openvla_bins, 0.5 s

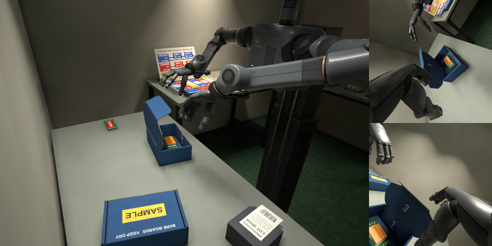R -57 -168 1120, -44 90 4, -60 -26 -75, 96, tips 17 -13 121, 29 104 124, 6 107 124, -18 107 121. L 36 -4 808, -38 90 22, 52 41 -75, 66, tips 17 -6 124, 27 -88 125, 6 -88 125, -16 -88 121. Base. Camera 644, 3 -89 -46

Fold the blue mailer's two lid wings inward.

112 138 164 171 108 176 155 128 148 130 127 110 129 128 111 128 129 112 128 131 149 157 156 68 140 137 128 122 128 128 133 128 128 134 128 128 133 128 128 128 128
